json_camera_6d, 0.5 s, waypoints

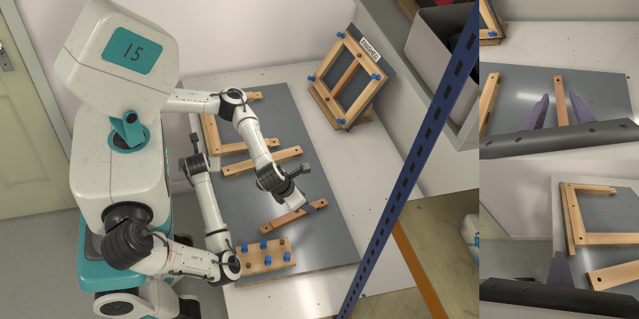R -127 17 1560, -2 0 100, 100 -2 2, 0. L 206 133 1399, 49 34 81, 46 68 -56, 52. Base. Camera 1230, 0 -64 -77
{"right": {"position": [-0.127, 0.017, 1.560], "rotation": [-0.023, -1.000, 0.003, 1.000, -0.023, 0.020], "gripper": 0.000}, "left": {"position": [0.206, 0.133, 1.399], "rotation": [0.741, -0.647, -0.178, 0.462, 0.685, -0.564], "gripper": 0.052}, "base": [0.000, 0.000, 0.000]}

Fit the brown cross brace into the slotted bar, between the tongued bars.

{"right": {"position": [-0.127, 0.016, 1.560], "rotation": [-0.023, -1.000, 0.003, 1.000, -0.023, 0.020], "gripper": 0.000}, "left": {"position": [0.208, 0.148, 1.417], "rotation": [0.736, -0.651, -0.184, 0.458, 0.680, -0.573], "gripper": 0.052}, "base": [0.000, 0.000, 0.000]}
